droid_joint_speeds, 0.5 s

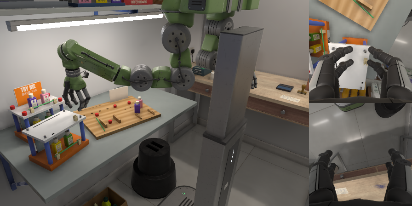R joints 100 -20 75 55 123 144 37, 9 -591 127, 0 0 -100, 97 -24 0, 126, tips 18 -74 147, 18 74 147, -18 74 147, -18 -74 147. L joints 41 -13 88 43 116 157 87, 414 464 211, 5 -3 -100, -97 -24 -5, 35, tips 18 25 147, 18 -26 146, -18 -25 146, -18 25 146. Torso joints 841. Base. Camera -438 958 677, 57 -70 -44, -77 -64 2

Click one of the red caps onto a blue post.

[0.00, -0.01, 0.03, -0.01, -0.02, 0.02, -0.02, 0.00, 0.000, 0.000, 0.000, 0.000, 0.000, 0.000, 0.000, 0.000, 0.000, 0.000, 0.000, 0.000, -0.64, -0.06, -0.22, 0.23, 0.15, -0.24, 0.97, 0.73, 0.000, 0.000, 0.000, 0.000, 0.000, 0.000, 0.000, 0.000, 0.000, 0.000, 0.000, 0.000, -0.007, 0.000, 0.000, 0.000]
